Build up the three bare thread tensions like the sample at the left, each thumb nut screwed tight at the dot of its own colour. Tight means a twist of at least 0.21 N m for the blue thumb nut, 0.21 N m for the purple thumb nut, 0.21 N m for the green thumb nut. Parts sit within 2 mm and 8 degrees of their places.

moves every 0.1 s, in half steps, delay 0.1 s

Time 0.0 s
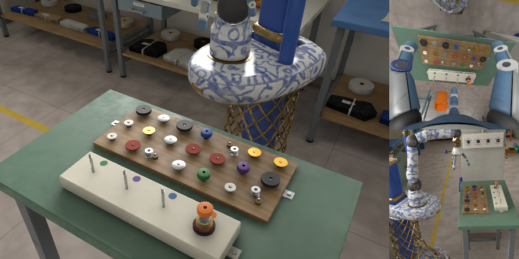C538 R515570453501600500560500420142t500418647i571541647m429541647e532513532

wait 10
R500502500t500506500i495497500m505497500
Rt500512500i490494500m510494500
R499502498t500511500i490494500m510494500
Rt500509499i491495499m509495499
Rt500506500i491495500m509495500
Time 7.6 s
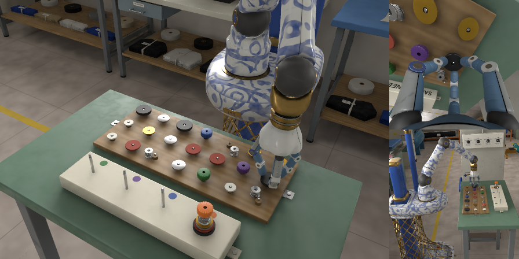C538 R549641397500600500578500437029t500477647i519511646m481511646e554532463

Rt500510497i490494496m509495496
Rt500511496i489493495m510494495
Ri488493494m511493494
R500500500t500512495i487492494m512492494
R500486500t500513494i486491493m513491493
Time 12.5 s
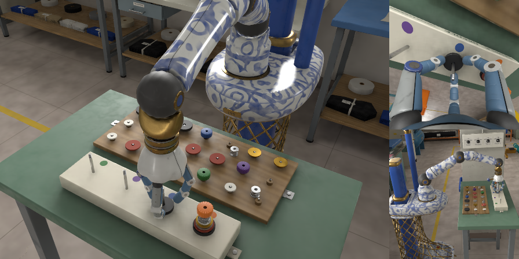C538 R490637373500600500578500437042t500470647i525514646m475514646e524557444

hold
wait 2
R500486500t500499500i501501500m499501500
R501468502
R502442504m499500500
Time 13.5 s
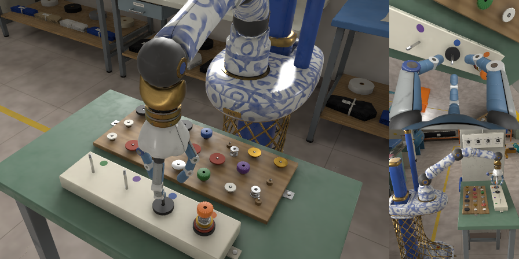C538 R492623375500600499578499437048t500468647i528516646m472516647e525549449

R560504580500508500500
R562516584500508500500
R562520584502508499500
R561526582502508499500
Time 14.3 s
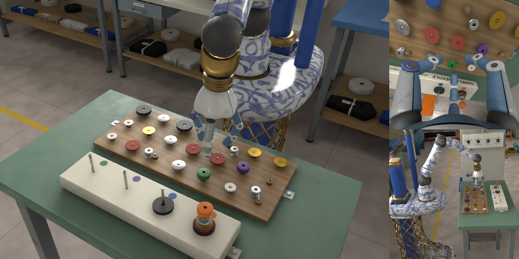C538 R516629409499600499570500428048t500468647i528516646m472516647e542524474

R509526514
R502514504
hold
hold
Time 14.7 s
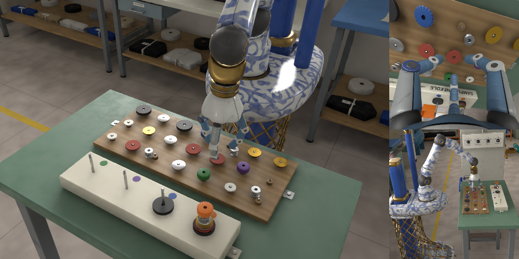C538 R519635414499600500568500426048t500468647i528516646m472516647e542523474

hold
hold
R500508500
R502518499
R502524499
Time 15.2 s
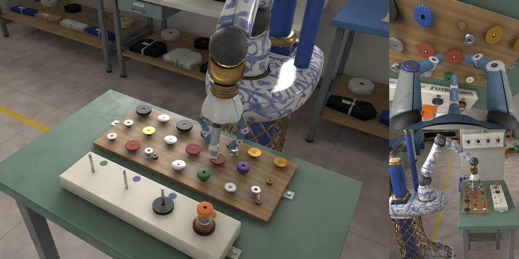C538 R519636414500600500568500426048t500468647i528516646m472516647e542524474

R500524500
R501520502
R500516500t500503500i498499500m503499500
R498510501t500503499i497498499m504498498
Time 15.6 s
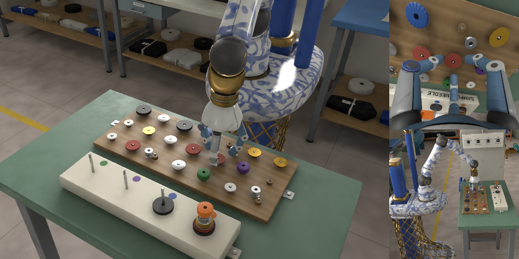C538 R519641414500600500568500426048t500468647i528516646m472516647e542525471

R498506501t500508498i491495497m510494496
Rt500501500i499500500m501499500
Rt500504499i495497499m506497499
Rt500500501i501501502m498501502
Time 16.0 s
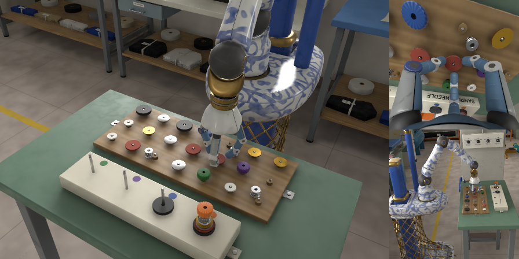C538 R519643414500600500568500426035t500474645i522513645m479512645e542526470

Rt500503501i499499501m502499501
Ri498499501m502499501
Rt500504501
Rt500505500i497498500m503498500
Rt500505500i496498500m503498500
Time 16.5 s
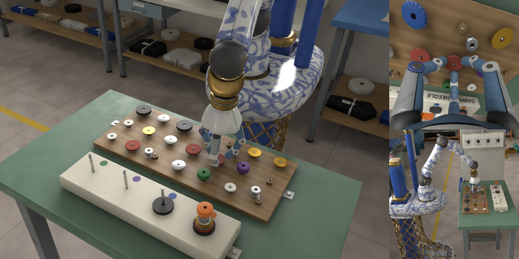C538 R519642414500600500568500426030t500477647i520512646m481511646e542526470

Rt500506499m504498500
Rt500505500i496498500m504498500
Rt500501500i496498500m499500500
Rt500504498i496497498m504497498
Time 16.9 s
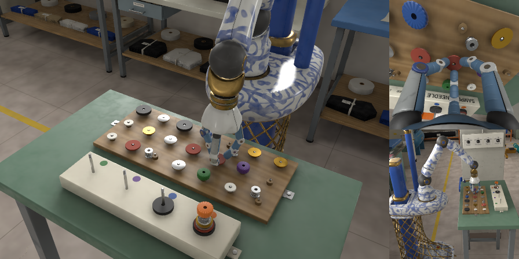C538 R519642414500600500568500426024t500481647i518511647m483510647e542526470

Rt500509495i489493494m512493494
R500502500t500515493i482489490m519490490
Rt500516492i481489489m520489489
hold
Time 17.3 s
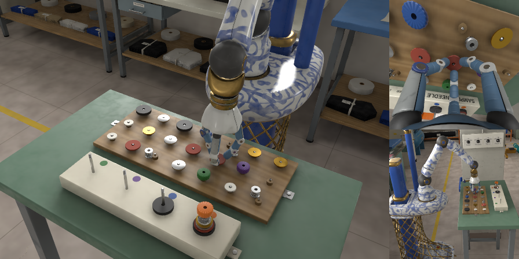C538 R519642414500600500568500426024t500481647i518510647m483510647e542526470

hold
R500486500
R498468496
R488442484
R474428468
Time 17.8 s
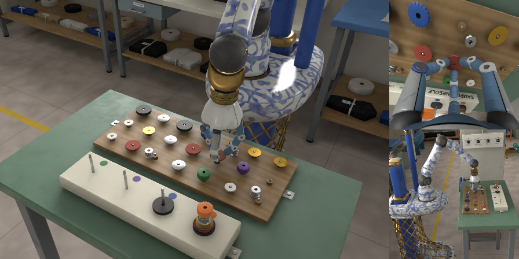C538 R519637413500600500568500426023t500481647i518511647m483510647e542525472

R459434446
R448448427
R439462418e477542442
R436472415e473554433
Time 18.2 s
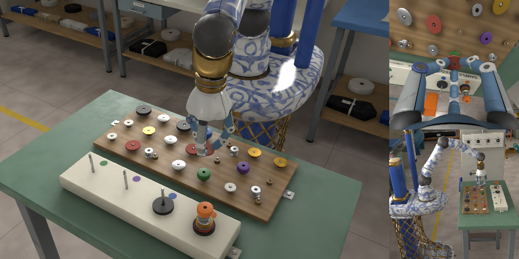C538 R509624400500600500568500426023t500481647i518511647m483510647e539526469

R437482413500500500500
R437490415
R443500421
R450506433
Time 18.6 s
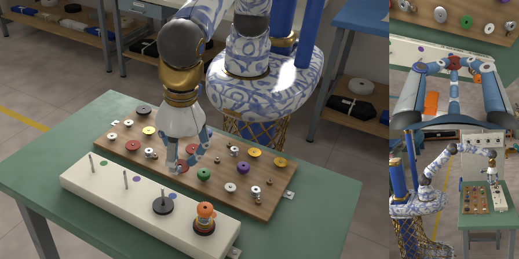C538 R496620381500600501568501426023t500481647i518511647m483510647e531540455

R466514456
R483518477
R493510490t500514494i484490491m517490491
Rt500511495i486492493m514492493
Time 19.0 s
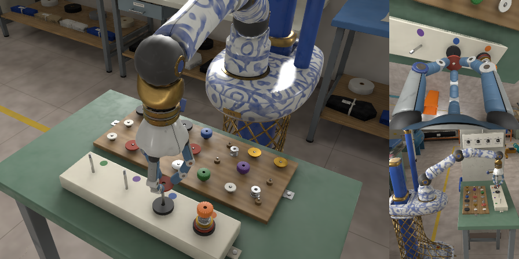C538 R490623373500600501568500426023t500481647i518511647m483510647e524554446

hold
hold
hold
R500504500
R497508499
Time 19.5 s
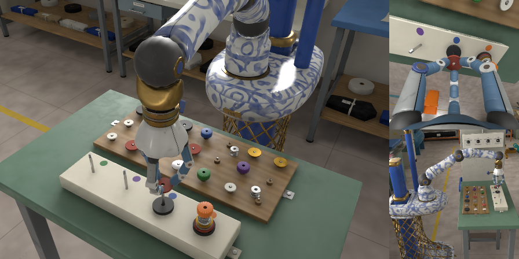C538 R490623373500600500568500426024t500481647i518511647m483510647e524555446

R497510499
R500512500
R501518502
R500524500
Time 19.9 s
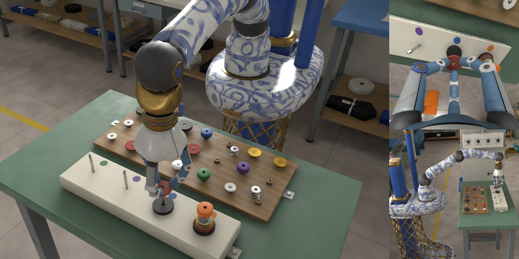C538 R489625373500600500568500426024t500481647i518510647m483510647e524555446

R500534500
R500538500
R500534500
R500526500
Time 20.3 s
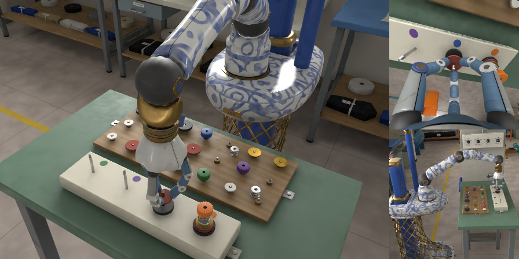C538 R489632373500600500568500426023t500481647i518511647m483510647e524557445

R500516500
R500510500i487492493
Rt500507497i491494495m509495495
Rt500498499i500499498m500500498
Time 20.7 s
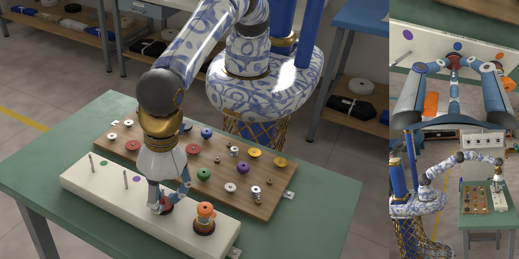C538 R489636373500600500568500426024t500481647i518511647m483510647e524558444

Rt500492500i506503500m493503500
Rt500491500i507504500m492504500
Rm493504501
Rm497502500
